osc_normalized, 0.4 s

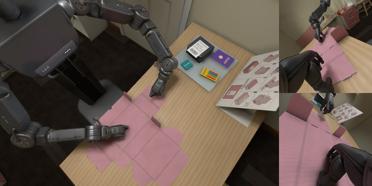R 446 -45 781, 0 1 -100, 58 82 1, 29, tips 12 11 91, 13 68 92, 5 37 62, -8 34 55, -18 33 50. L 453 252 816, 2 -12 -99, -14 98 -13, 29, tips 13 -11 91, 13 -68 91, 5 -37 62, -8 -34 56, -18 -33 50. Base. Camera 656 -3 1669, -30 21 -93, 73 67 -8

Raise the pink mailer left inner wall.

[0.002, 0.001, -0.001, 0.000, 0.000, 0.000, 0.27, -0.004, 0.004, -0.006, 0.007, -0.002, -0.006, 0.000, 0.000, 0.000, 0.000, 0.000, 0.000, 0.000, 0.000, 0.000, 0.036, 0.034, -0.046, 0.012, 0.002, -0.011, 0.29, 0.000, 0.000, 0.000, 0.000, 0.000, 0.000, 0.000, 0.000, 0.000, 0.000, 0.000, 0.000, 0.000, 0.000, 0.000, 0.000, 0.000, 0.000]
